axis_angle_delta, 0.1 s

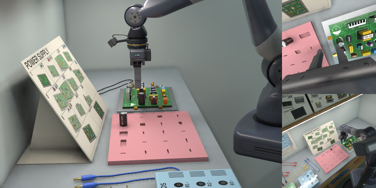R 481 204 104, 1 0 -100, 53 -85 1, 38. Camera -204 1293 453, 50 -81 -29, -85 -52 -3

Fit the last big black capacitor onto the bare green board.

position: -1.4 5.2 0.3; rotation: 0.48 0.64 0.60 0.7; gripper: 3.9
